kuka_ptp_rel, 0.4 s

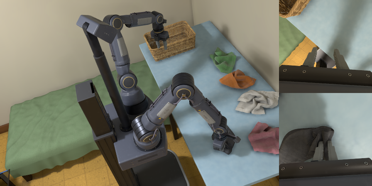R joints -6 39 -32 112 12 24 17, 419 -302 820, 7 6 -100, -72 -69 -9, 11. L joints 3 5 -25 99 -17 68 17, 355 429 1039, 0 -1 -100, 65 -76 0, 44. Torso joints 515. Base. Camera 40 -1160 2201, 4 73 -68, 94 -25 -22

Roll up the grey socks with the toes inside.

R: PTP_REL {A1 -0.09, A2 0.24, A3 0.11, A4 -0.05, A5 0.15, A6 -0.21, A7 0.22}
R: GRIP(5.0)
